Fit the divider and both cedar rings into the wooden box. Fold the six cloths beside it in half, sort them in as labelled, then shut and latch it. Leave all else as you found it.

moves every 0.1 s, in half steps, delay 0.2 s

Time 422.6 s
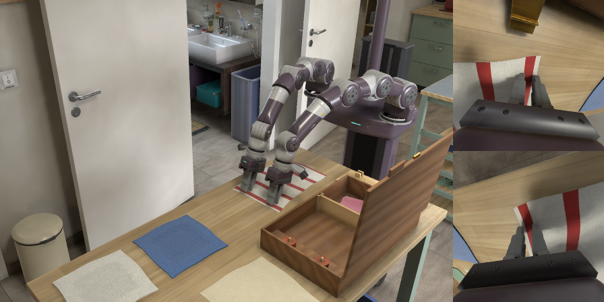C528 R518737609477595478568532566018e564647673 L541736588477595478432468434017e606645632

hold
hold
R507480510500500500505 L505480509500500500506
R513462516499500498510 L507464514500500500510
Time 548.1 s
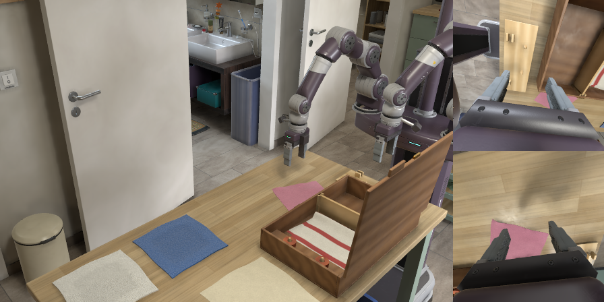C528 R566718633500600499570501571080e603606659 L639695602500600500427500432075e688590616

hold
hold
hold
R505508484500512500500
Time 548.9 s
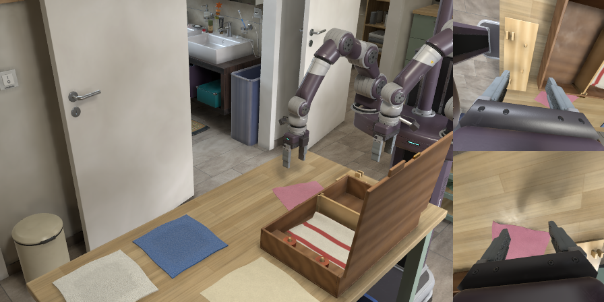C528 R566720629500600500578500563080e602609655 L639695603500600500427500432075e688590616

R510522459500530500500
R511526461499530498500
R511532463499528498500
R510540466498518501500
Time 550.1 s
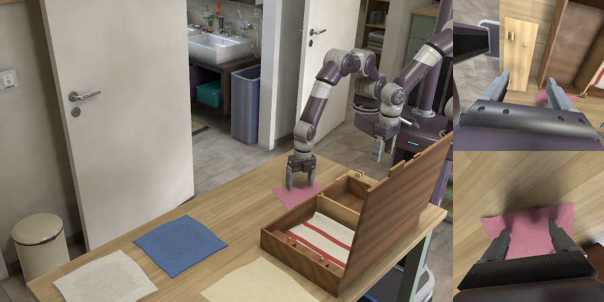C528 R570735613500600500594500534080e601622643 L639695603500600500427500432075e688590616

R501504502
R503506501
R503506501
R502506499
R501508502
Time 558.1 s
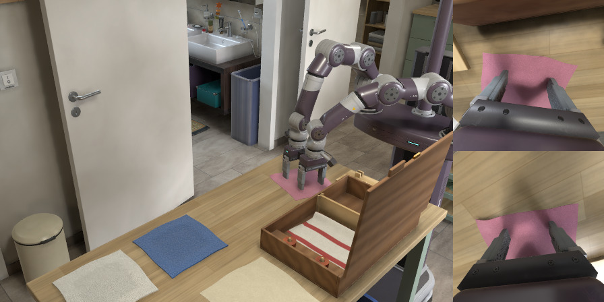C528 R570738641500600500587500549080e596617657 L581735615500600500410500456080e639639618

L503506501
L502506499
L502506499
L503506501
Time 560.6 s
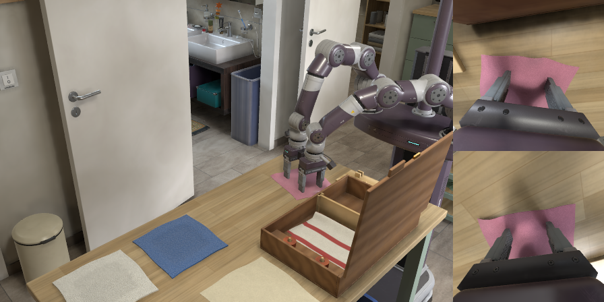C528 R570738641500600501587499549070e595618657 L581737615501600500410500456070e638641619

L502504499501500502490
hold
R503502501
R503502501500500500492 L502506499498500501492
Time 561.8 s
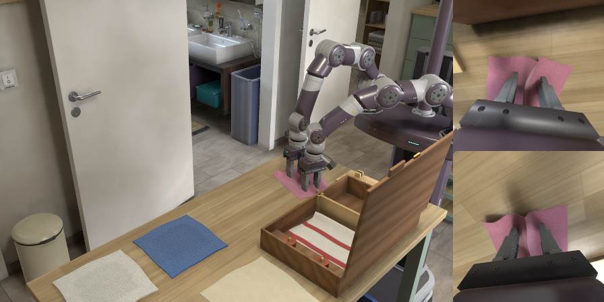C528 R570738641500600500587500549043e595618657 L581737615500600500410500456043e638641618

L502504499
R502502499
hold
R502504499500500500490 L503504501501500502490
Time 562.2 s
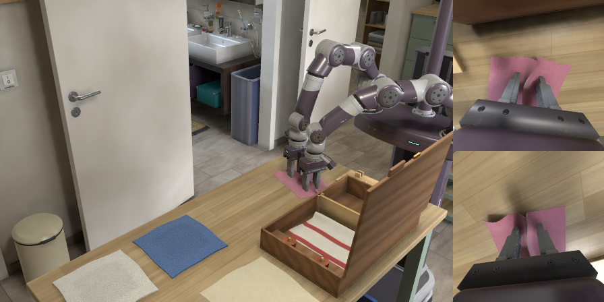C528 R570738641501600501587499549035e595618657 L581737615500600500410500456035e638641619

R502504499500500500490
hold
hold
R502502499498500501492 L502506499500500500491
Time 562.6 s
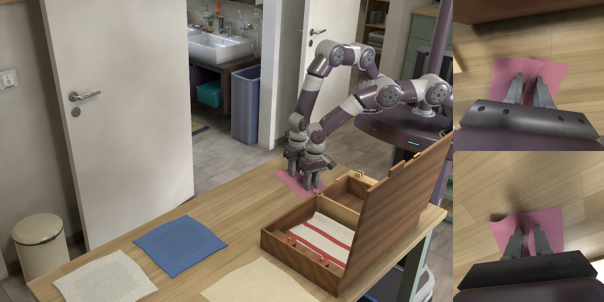C528 R570738641501600501587499549025e595618657 L581737615500600500410500456025e638641619

hold
L502504499
R502504499
R502504499500500500491 L502504499500500500491
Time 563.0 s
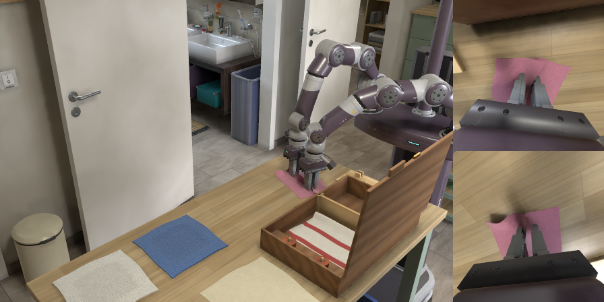C528 R570738641500600500587500549017e595618657 L581737615500600500410500456017e638641619

hold
hold
hold
L504504498501500502495
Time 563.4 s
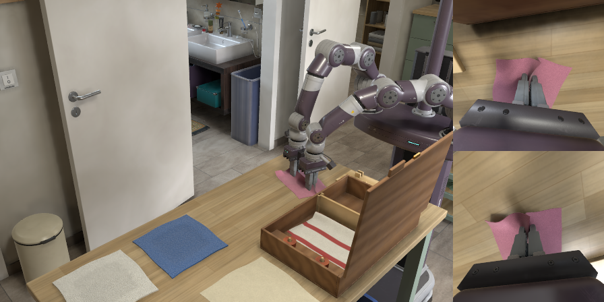C528 R570738641500600501587499549008e595618657 L581737615501600500410500456007e638641619

R503502501
L504506500
R503504501
L504504500
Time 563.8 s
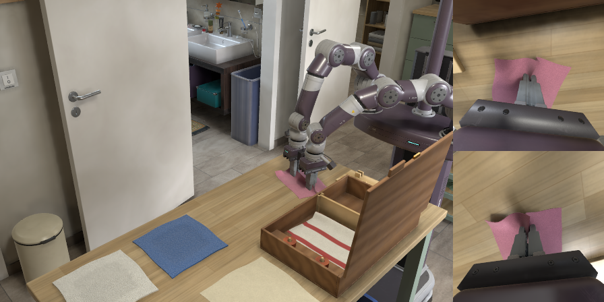C528 R570738641500600500587499549008e595618657 L581737615500600500410500456002e638641618

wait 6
L504506500
R503502501
hold
R503504501 L504504500
hold
hold
hold
hold
hold
L504506500
hold
hold
L504504500
hold
hold
hold
hold
L504506500
R503502501
hold
R503504501 L504504500
hold
hold
hold
hold
hold
L504506500
hold
hold
hold
L504504500
hold
hold
hold
hold
L502506499
hold
L504504500
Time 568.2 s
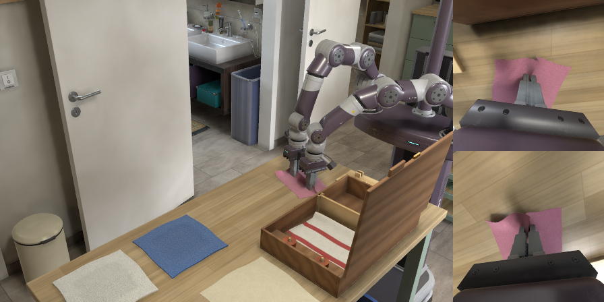C528 R570738641500600500587500549008e595618657 L581737615500600500410500456002e638641619

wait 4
L504506500
hold
hold
R503496501500504500500 L504498500
R503488501500506500500 L504492500
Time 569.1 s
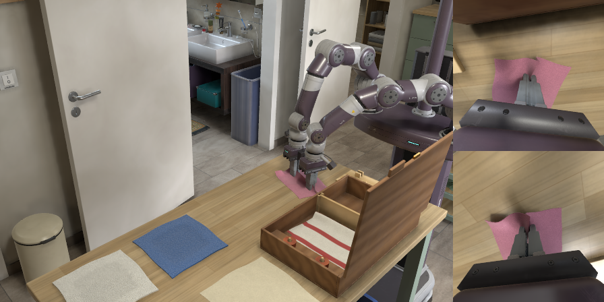C528 R570738641500600500587500549008e595618657 L581737615500600500410500456002e638641619

R504482500498506501495 L502484499
R504478500499506503500 L502480499500502500500
R504476500501508502500 L504476500
R504474498500508500500 L504474500
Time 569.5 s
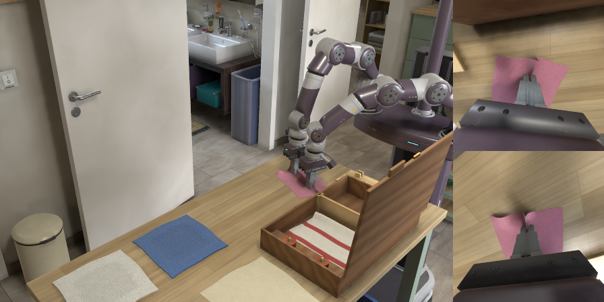C528 R570735641500600500589500546003e597615658 L581735615500600500410500457002e639639618

R501468497497502504500 L502466499497500504500
R501460497496498509500 L502460499495498507500
R501454497495498512500 L504452498495498512500
R502450495495498512500 L505450497495498512500
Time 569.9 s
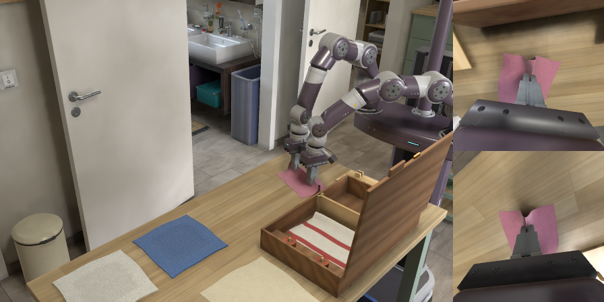C528 R569729640497600498590504543003e600610660 L581729615497600498410497457002e641633619

R503448492495496512500 L504448496495496512500
R504448489495496512500 L505448493494496510500
R505448484493496513500 L507446487493496513500
R508446480493494513500 L512446483493494513500
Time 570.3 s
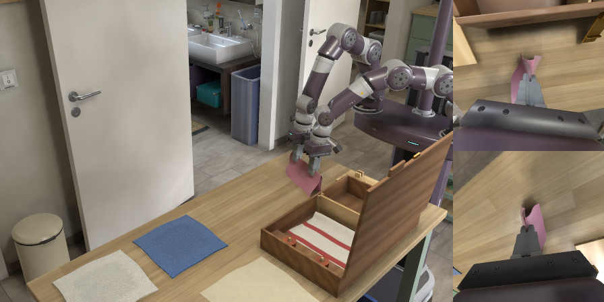C528 R569718639488599494588513545003e608602663 L582718614489599494412488455002e646623620

R510446475493492513500 L515444477491492513500
R511446472493492513500 L517444476491492513500
R511448470492492515500 L518448473493492513500
R514454466491492513500 L519454470493492513500
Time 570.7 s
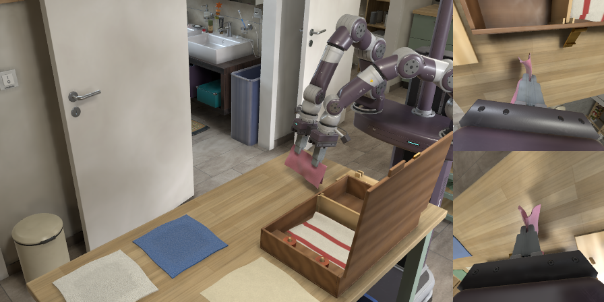C528 R571707634479597488584524548003e616595667 L584707610479597488416476452002e654612620

R518464460494492510500 L523464466494492510500
R520472456495492507500 L527472460495492507500
R522478451495492507500 L531480455494490505500
R526484449495492507500 L532484452494490505500
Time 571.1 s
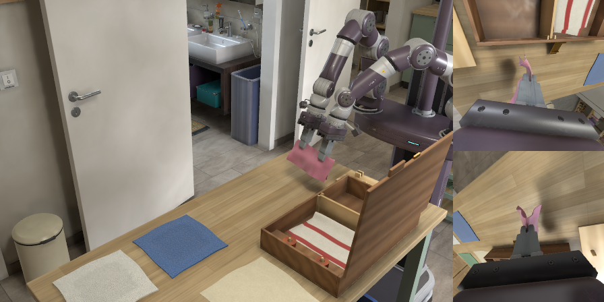C528 R574699626472594482579533552003e623592668 L588699603473595482421468448002e661606618

R526486449496490504500 L532486452496492506500
R526486449496490504500 L531488455496492506500
R526488449496492504500 L531488455496492504500
R528490450494492505500 L532490452496492504500
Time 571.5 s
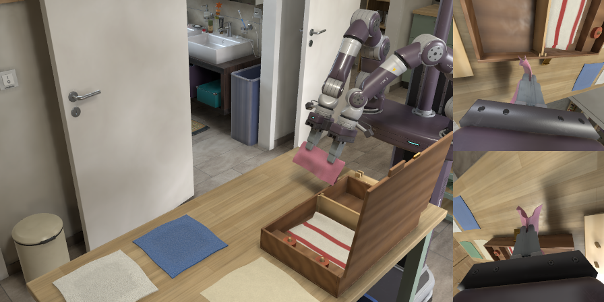C528 R578696615470593478574538556003e626592665 L594696593470593478426463444002e667602615

R528492450496492504500 L533492454496492504500
R527496452497494504500 L532496457496494504500
R527498452497496504500 L532498457496494502500
R527500452496496504500 L531500455496494502500
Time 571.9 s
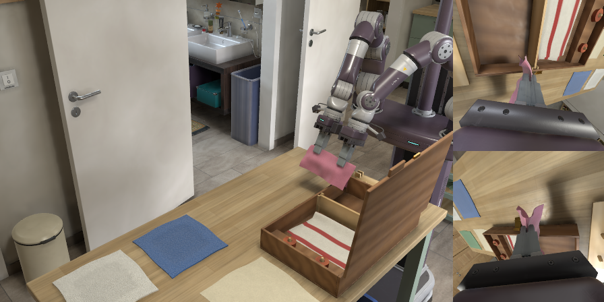C528 R584695604468591474570541558003e629593661 L601695583468591474430459442002e672599612

R528502454496494502500 L531500455496496502500
R528502454496494502500 L532502457497496504500
R528500454496494502500 L532502457497494504500
R528500454497494504500 L532500457496494502500
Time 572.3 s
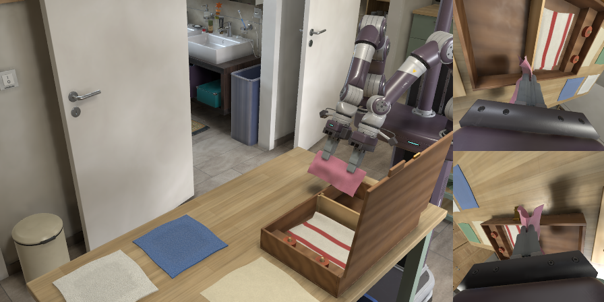C528 R589696594467590471567544560003e631596657 L607696573467590471433457440002e675598609

R527504457497494504500 L530502458496496502500
R526508458495496503500 L528506459497496504500
R523512461 L524512463497496504500
R520516465496498502500 L521516467496498502500
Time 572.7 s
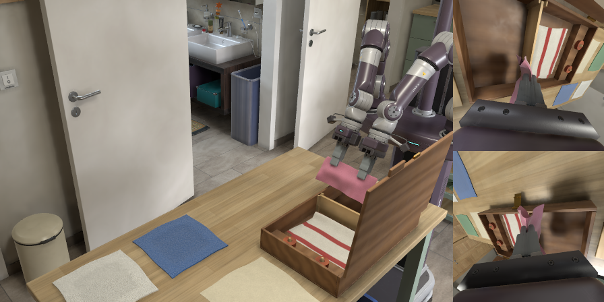C528 R594697584466588468564547561003e633599652 L613697564467589469436454439002e678598605

R520522469497498504500 L520520469496500502500
R520524472497500504500 L520524472496500502500
R516524474496500502500 L516524474496500502500
R513522478496500502500 L513522478497500504500
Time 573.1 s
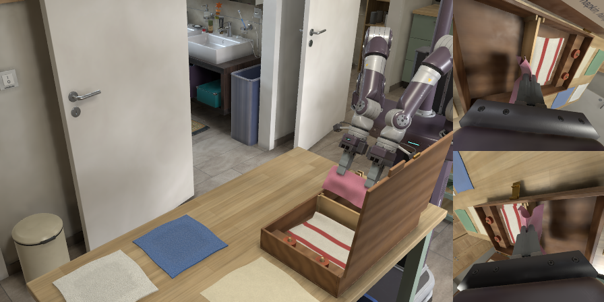C528 R599702577465587467563549561003e634604646 L617702557466588467437452439002e679601602

R510522484 L510522484
R504520489 L505520488
R499520494 L501518493
R496520497 L498518496
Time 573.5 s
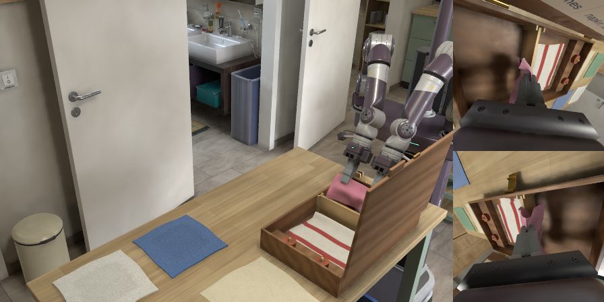C528 R600707573464587466562550560003e635609642 L619707553464587466437450440002e678605599

R497518499 L497520499
R497516499 L497518499
R498510501 L498510501
hold
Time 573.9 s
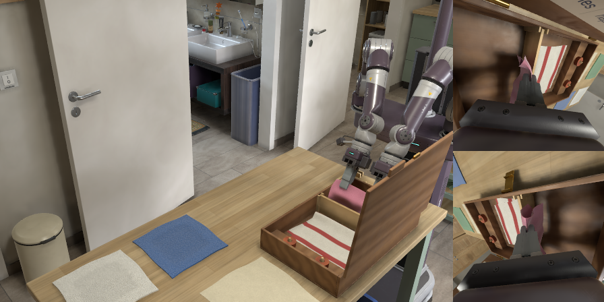C528 R600711572464587465562550560003e634612640 L619711552464587466437451440002e677609598

hold
hold
hold
hold
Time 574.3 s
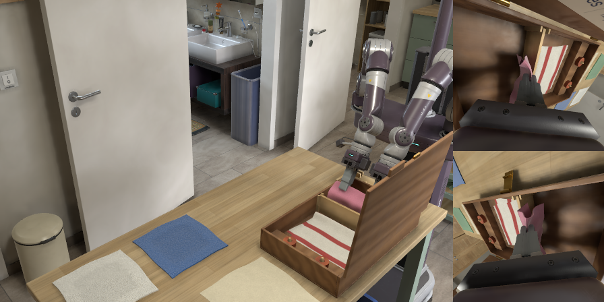C528 R600712572464587465562550560003e634612640 L619712552464587466437450440002e677609598

L499498503
R500498504
hold
hold
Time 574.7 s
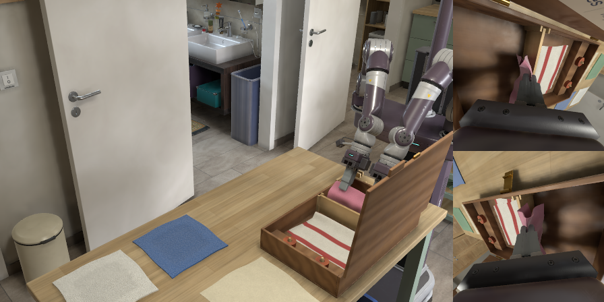C528 R599712572464587465562550560003e634612640 L618712552464587466437450440002e677609598

hold
hold
hold
hold
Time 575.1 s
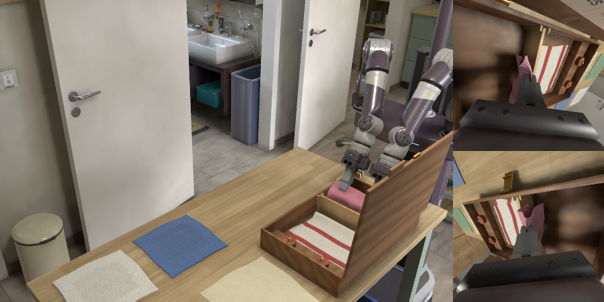C528 R599712572464587465562550560003e634612640 L618712552464587466437450440002e677609598

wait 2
R497508499499500503500 L498506501498500501500
R496516497497500504500 L497516499496500502500
R496520497496500504500 L496520497496500504500
R499520498 L497520499
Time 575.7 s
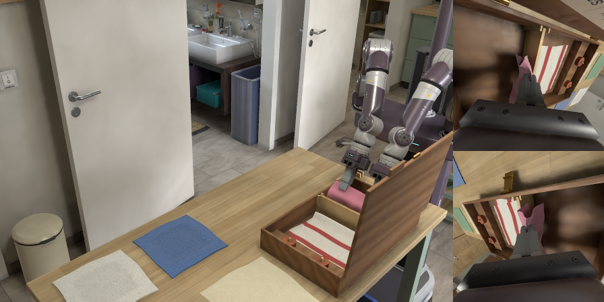C528 R599713572463586465562551560003e634614640 L618713552464587465437450440002e677612599

R502520504496500502500 L502520504
R505520506498500501500 L505520506
R510520511501500497500 L510518511502500499500
R513518513504500496500 L513516513504500496500
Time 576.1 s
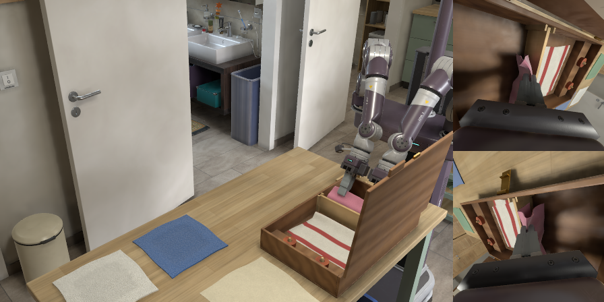C528 R599718572462585463561553559003e634619640 L618718552463585464438448441002e678618599

R515516517506500495500 L515516517505500493500
R516514519508500494500 L516514519505500493500
R519512520507500492500 L519512520506500495500
R518510518507498492500 L519510520508500494500
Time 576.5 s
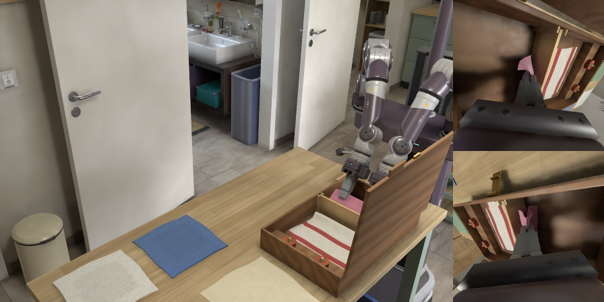C528 R601722574464587466563549560003e634619639 L620722554466588466437452439002e677617599

R518510518507498492500 L518510518507498492500
R515512517505500493500 L517512516507500492500
R515512517505500493500 L515514517506500495500
R517512516508500494500 L515512517506500495500
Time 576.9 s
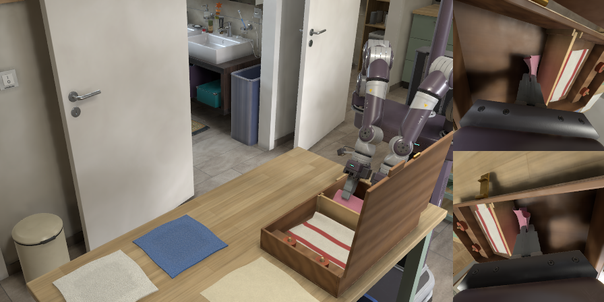C528 R605724578470591471565542563003e634617637 L624724558470591471435458437002e675615597

R518514518508500494500 L515512517505500493500
R517514516507500492500 L518514518507500492500
R515514517505500493500 L518514518507500492500
R515514517505500493500 L515514517507500492500
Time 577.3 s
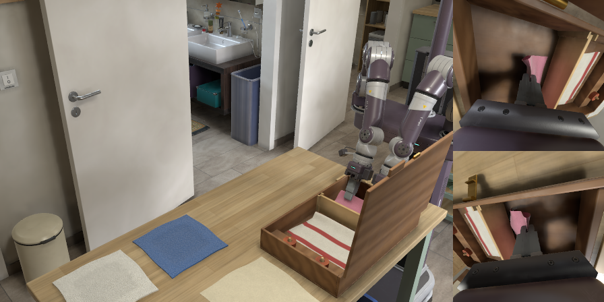C528 R608727581474593475567536565003e634617635 L627727561475593475433464435002e672614596

R515514517507500492500 L515514517507500492500
R516512514507500492500 L515514517506500495500
R515512517508500494500 L514512515506500495500
R514510515505500493500 L514510515505500493500
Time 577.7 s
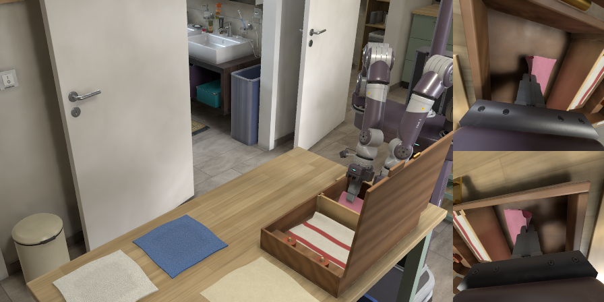C528 R611730584479596480569529566003e633617633 L630730564480596480431472434002e669613593

R514510515505500493500 L514510515507500492500
R513508512505500493500 L513510513508500494500
R509506509504500496500
hold
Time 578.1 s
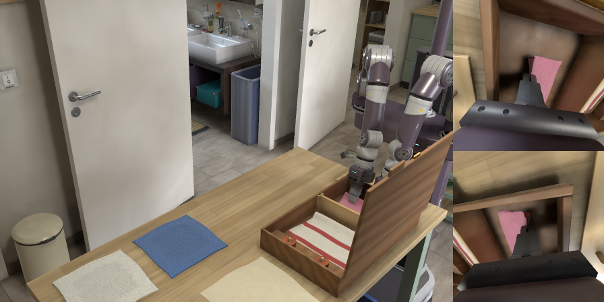C528 R614733587484597484570523567003e633617632 L633733567485598485430478432002e665612591

L502498504
hold
hold
R499498503502500499510 L501500502501500497510
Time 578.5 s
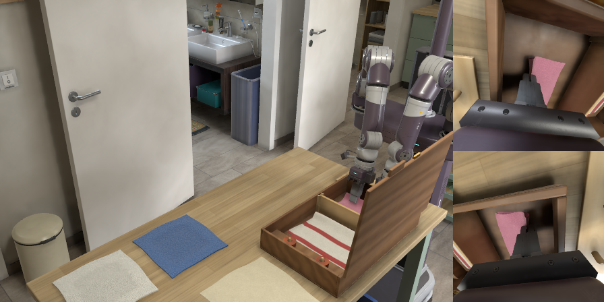C528 R615733587485598486571521568003e633617631 L634733567485598486430480432002e664612590

R501500502504500498513 L502500504503500496514
R501500502503500496500 L502500504503500496500
R502498504503500496500 L504498503503500496500
R505494509507500492500 L506494504505500493500
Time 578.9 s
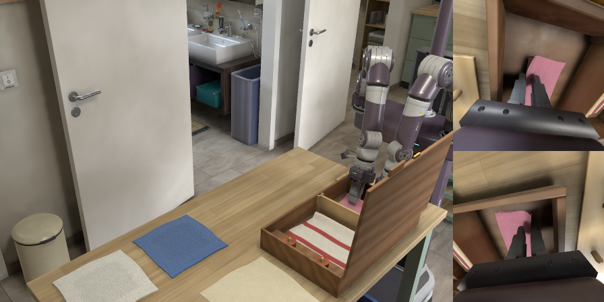C528 R615734587486598487571519568016e632617631 L634733567487598487429482432016e663612589

R511490512512500487500 L512490510510500488500
R513482513512500487500 L514484515512500487500
R513472513509500491503 L513474516511500490503
R508452507506500495500 L506452508506500495500
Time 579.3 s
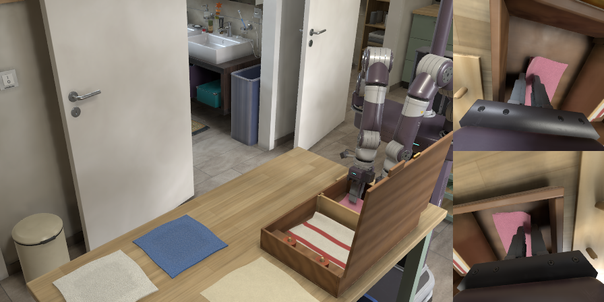C528 R616732589493600494572509569016e631616631 L636732569494600494428491431016e662610588

R500434500503500496519 L500434500501500497515
R494434496500500500500 L495434494498500501500
R488442495497500504516 L491442491498500501515
R487448493497500504500 L490448489497500504500
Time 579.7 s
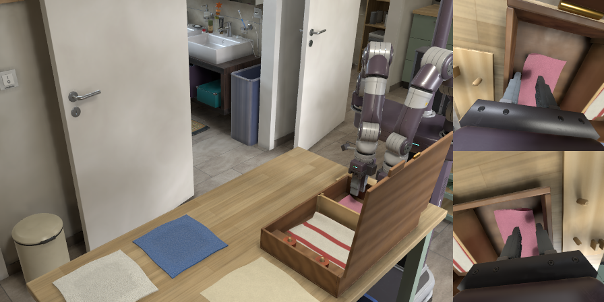C528 R617722589496600496572506569035e632609635 L636722569496600496428494431034e667602592

R488448495497500504515 L492448488497500504516
R490448494497500504500 L493448490497500504500
R491450496497500504500 L493450490496500502500
R495470498 L496468496
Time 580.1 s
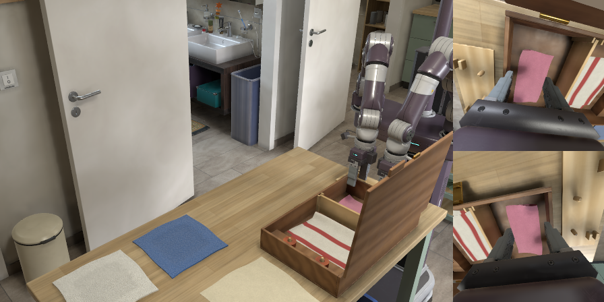C528 R614710587493600494572509569066e633603640 L634711567494600494428492431065e673597595

R497488499498500501500 L497488499498500501500
hold
L501500502
B500499500
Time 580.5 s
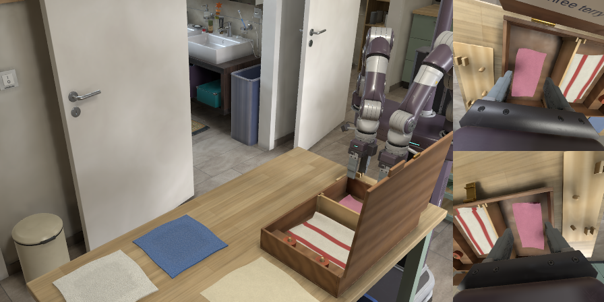C528 R613705587492599493572511569066e633602641 L633705566493599493428490431065e674595596

R502498504 B500493500
B499482500
B498468501
B498456501
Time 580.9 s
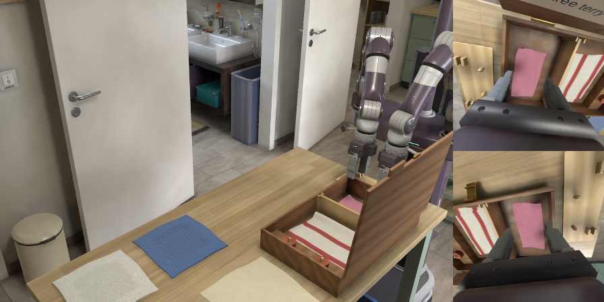C528 R613705587492599493572511569066e631602644 L633706566493599493428490431065e672595598

B497447501
B497440500
B497436500
B497435501
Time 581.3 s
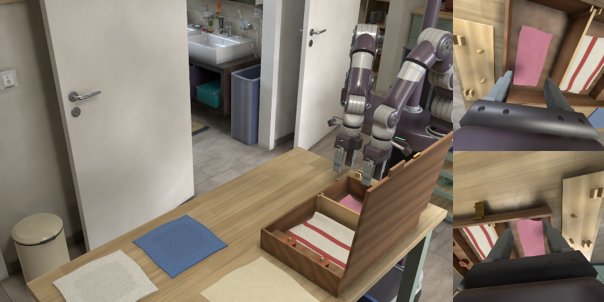C528 R599705603492599493571511569066e617602660 L619705582493599493428490431065e658595614

B497438501
B497444501
B497452500
B498462500
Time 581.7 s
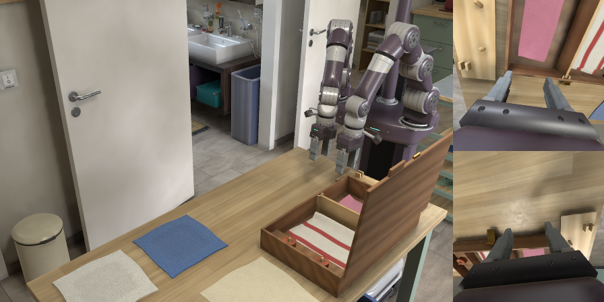C528 R582705623492599492571511569066e600602679 L602705602493599493429490431065e641595634

B499474500
B500488501
B500493500
B499488500
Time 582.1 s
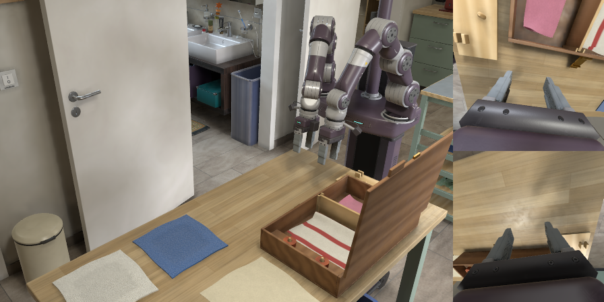C528 R572705634492599492571511569066e592602688 L592705613493599492429490431065e633595643

B498477500
B498466500
B498455499
B498446499
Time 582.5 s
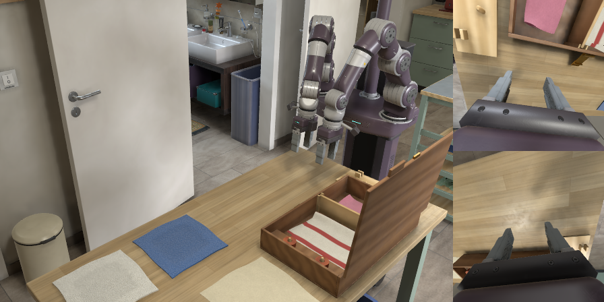C528 R570705637492599493571511569066e586602695 L590706616492599493429490431065e628595650

B497440499
B497436499
B497433499
B497431499
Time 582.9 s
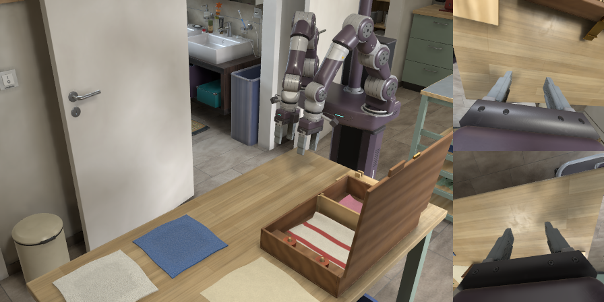C528 R553705656492599493571511569066e570602713 L573706635493599493428490431065e611595668

B497431498
B497433498
B497437499
B497443499
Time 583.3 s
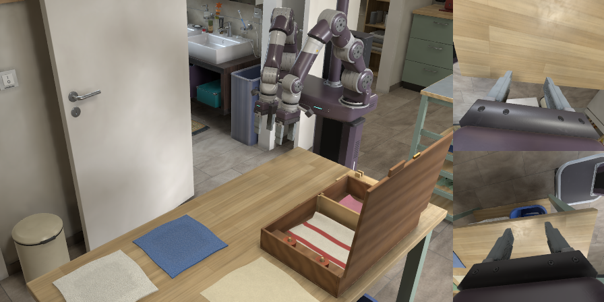C528 R533705678492599493572511569066e551602735 L553705657493599493428490431065e592595690

B498451499
B498460499
B499470500
B499481500
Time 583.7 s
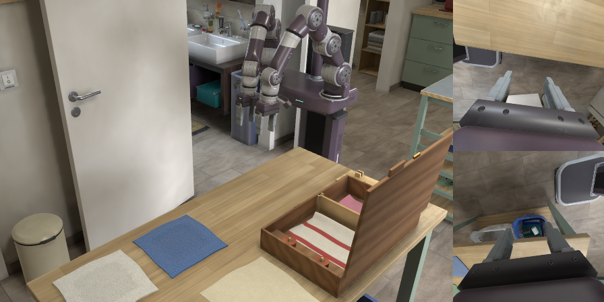C528 R516705698492599492572511569066e537602752 L536705677493599492428490432065e578595706

B500491500
B507494500
B519488500
B532479500
